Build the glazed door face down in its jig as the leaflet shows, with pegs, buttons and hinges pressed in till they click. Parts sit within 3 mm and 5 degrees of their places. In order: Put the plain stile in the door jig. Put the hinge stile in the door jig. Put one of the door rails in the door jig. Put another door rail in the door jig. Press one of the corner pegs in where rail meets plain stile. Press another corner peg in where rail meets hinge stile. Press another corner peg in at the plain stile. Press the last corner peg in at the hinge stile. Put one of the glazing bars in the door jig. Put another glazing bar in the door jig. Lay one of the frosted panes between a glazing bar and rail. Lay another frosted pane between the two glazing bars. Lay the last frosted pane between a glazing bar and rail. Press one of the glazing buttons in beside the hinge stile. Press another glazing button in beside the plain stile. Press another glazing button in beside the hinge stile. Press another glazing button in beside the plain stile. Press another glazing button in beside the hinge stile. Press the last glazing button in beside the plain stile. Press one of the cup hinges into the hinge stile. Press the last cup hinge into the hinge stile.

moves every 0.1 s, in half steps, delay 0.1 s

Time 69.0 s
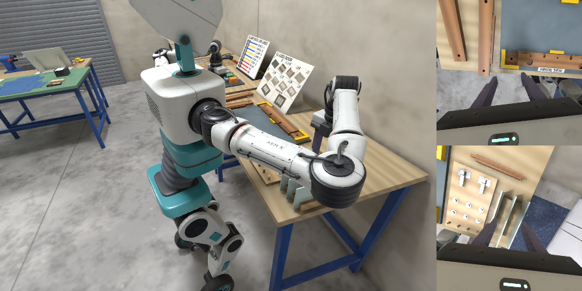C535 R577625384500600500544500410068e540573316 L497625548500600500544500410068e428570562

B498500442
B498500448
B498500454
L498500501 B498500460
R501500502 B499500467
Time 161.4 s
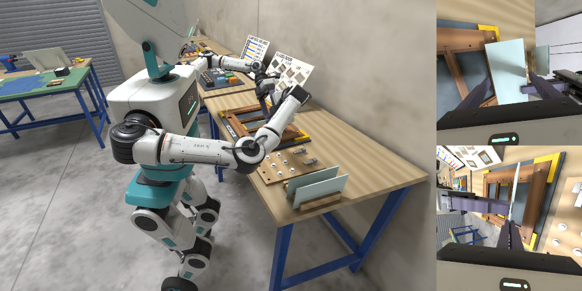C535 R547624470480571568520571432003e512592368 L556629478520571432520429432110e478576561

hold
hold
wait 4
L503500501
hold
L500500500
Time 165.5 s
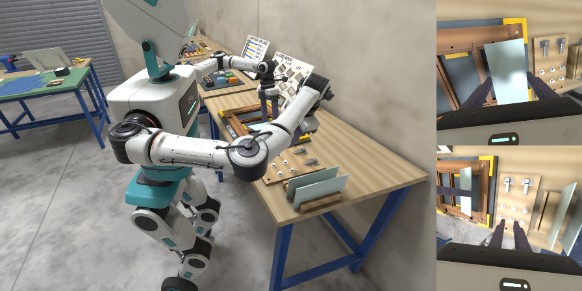C535 R558622414493596527527528408024e510575343 L553640487505598482528481406099e499577552

R522522378462500489500 L493538517530500509500
R516530405470500491500 L496536509515500503500
R511544437479500495500 L499526503
R505558472 L500512500500500500500
R502556492
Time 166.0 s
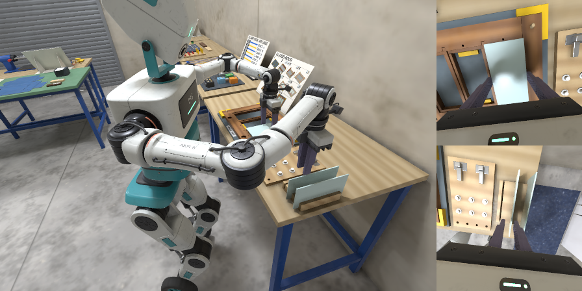C535 R563631388500600501528500404024e508575337 L553649490500600500528500404099e504578548

R500536500
R498514501
R499504503
R500502500
hold
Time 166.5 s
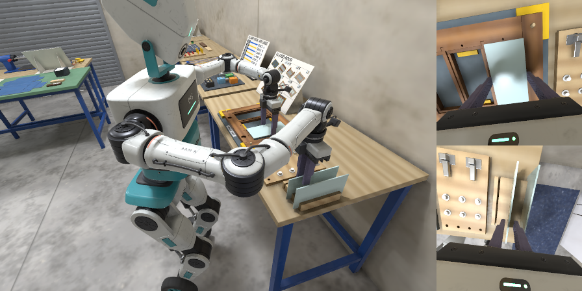C535 R563638387500600500528500404024e508577336 L553649490500600500528500404099e504578548

R500500500
hold
hold
L498502501503500505500
L496504502505500509500
L498508501
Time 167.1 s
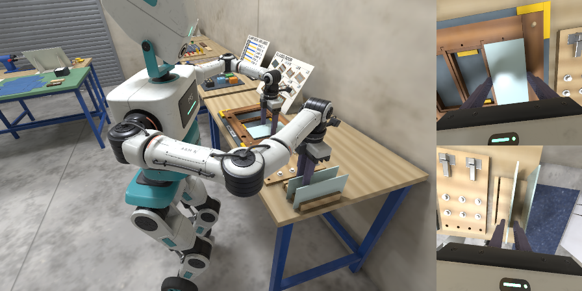C535 R563638387500600500528500404024e508578336 L552649490497600502528503404099e506578546

L500510500
L502506499
L505502497
L505504497496500497500
L502506499496500493500
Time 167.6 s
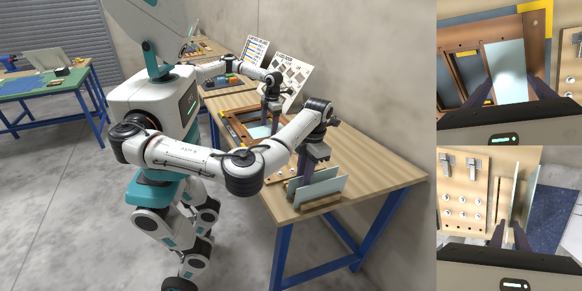C535 R563638387500600500528500404024e508578336 L553651490496600502528503404099e507579546

L498504501
L496502502499500498500
hold
hold
hold
hold
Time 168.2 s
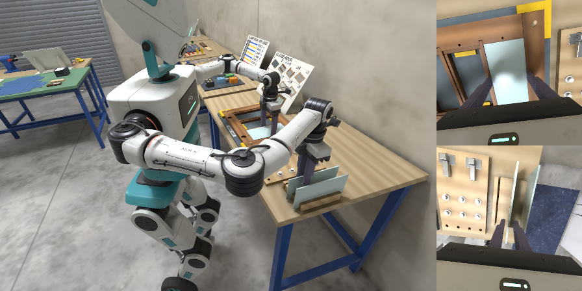C535 R563638387500600500528500404024e508578336 L552651490500600500528500404099e504579548

R500500500500500500476 L500502500500500500514
L500502500500500500511
hold
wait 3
R500496500 L500500500
R500482500 L500488500
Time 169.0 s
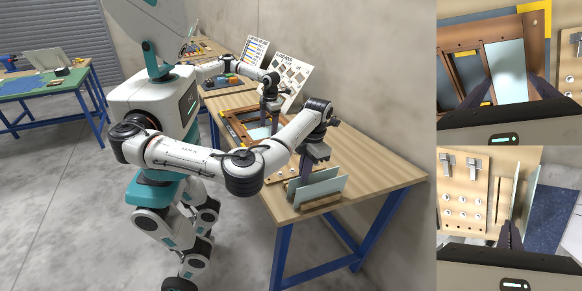C535 R563638387500600501528501404003e508577336 L552651490500600500528500404110e504579548

R500464500 L501472497496500497500
R500444504 L502458492481500494500
R498434513503500501500 L504454486466500491500
R493448541508500502500 L505456484458500489500
R488474566516500505500 L506456481454500486500
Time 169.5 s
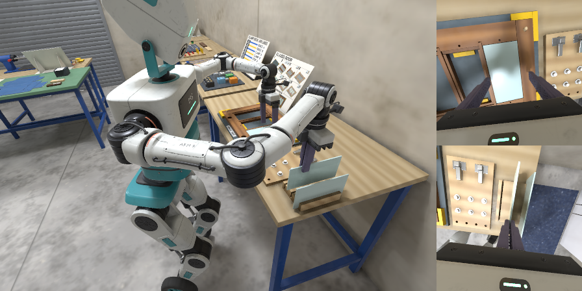C535 R562624391499600503528504404003e509571339 L553641488506597478527478406110e495577554

R482492596524500507500 L506454481454500486500
R477500617532500508500 L507454483454500486500
R474502628534500509500 L507454483455500488500
R473502631535500510500 L506456485458500489500
R475500630535500510500 L505464488466500489500
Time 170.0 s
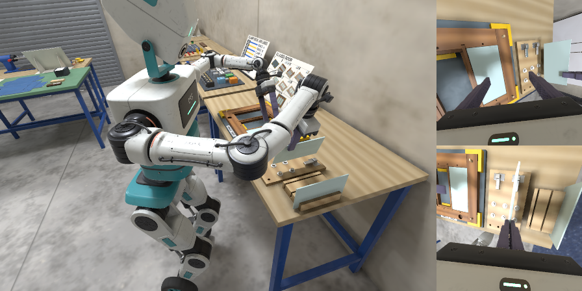C535 R556624423491595531526532409003e512577349 L555629483517578440522438425110e478576561

R474500628534500509500 L503474494477500492500
R474500628534500509500e503548546 L500486496487500498500
R476500627536500508500e502550549
R478498619534500509500 L500502500500500500500
R480498605529500507500
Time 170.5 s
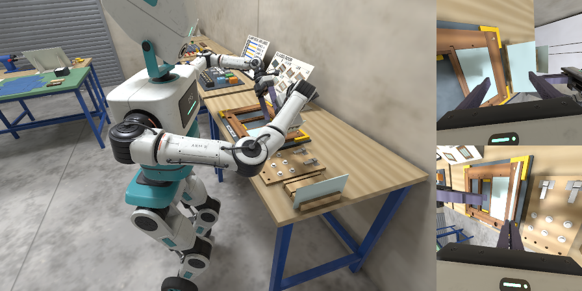C535 R550624454483581557523559423003e513586360 L555625482520571432520429432110e475575562

R484498579521500505500
R491498550515502503500
R496498523 L500500500
R498500505503500501500
hold
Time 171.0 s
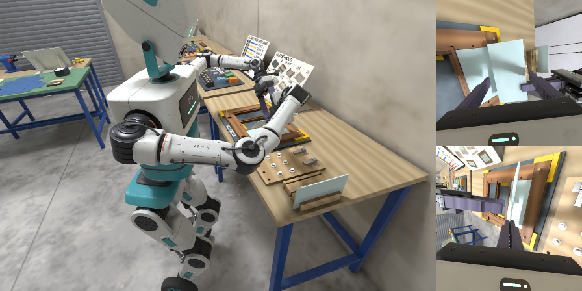C535 R547623470480571568520571432003e512592368 L555625482520571432520429432110e475575562

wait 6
L499500498
hold
hold
hold
L502508492
L505516484
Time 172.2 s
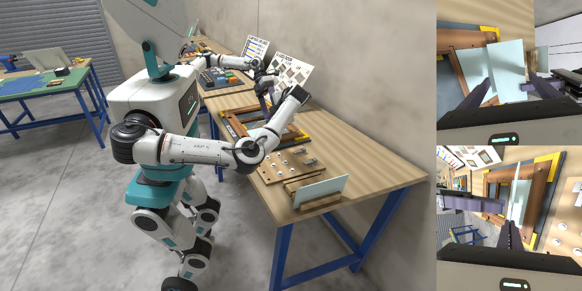C535 R547623470480571568520571432003e512592368 L555626481520571432520429432110e476576562

L506520481
L504516482
L502510487
hold
hold
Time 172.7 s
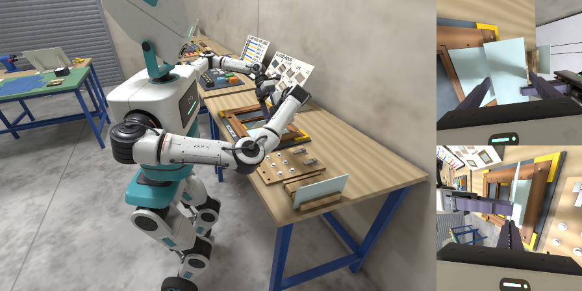C535 R547624470480571568520571432003e512592368 L556629477520571432520429432110e478577561

hold
hold
hold
L501498502
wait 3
L500500500500500500460
L500500500500500500460
L500500500500500500460
L500500500500500500460
